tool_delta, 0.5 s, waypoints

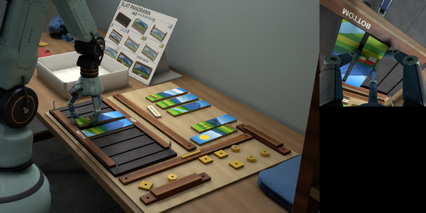R -229 712 1405, -6 100 -5, -56 1 83, 63, tips 0 -41 146, 34 21 146, -33 21 146. Base. Camera 1561, 1 43 90, 100 -2 0

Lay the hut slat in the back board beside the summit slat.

R499500502500500500507t500495500i505502500m496502500
